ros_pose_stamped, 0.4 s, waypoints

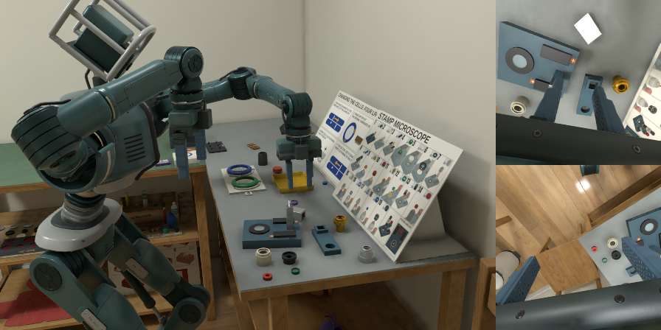R 343 -241 289, 0 -1 -100, 0 100 -1, 110. L 537 38 136, 2 -6 -100, 96 29 0, 39. Base. Camera 659 -1148 616, -20 92 -33, 98 19 -5
right_pose: {position: {x: 0.3430, y: -0.2408, z: 0.2885}, orientation: {x: 0.000, y: -1.000, z: 0.003, w: 0.002}}
right_gripper: {position: 0.1100}
left_pose: {position: {x: 0.5371, y: 0.0378, z: 0.1357}, orientation: {x: 0.595, y: 0.803, z: -0.017, w: 0.025}}
left_gripper: {position: 0.0395}
base: {forward: 0.0000, left: 0.0000, turn_left: 0.000}

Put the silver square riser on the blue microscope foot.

right_pose: {position: {x: 0.3431, y: -0.2408, z: 0.2885}, orientation: {x: 0.000, y: -1.000, z: 0.003, w: 0.002}}
left_pose: {position: {x: 0.5180, y: 0.0652, z: 0.1051}, orientation: {x: 0.427, y: 0.886, z: -0.074, w: 0.162}}
left_gripper: {position: 0.0439}
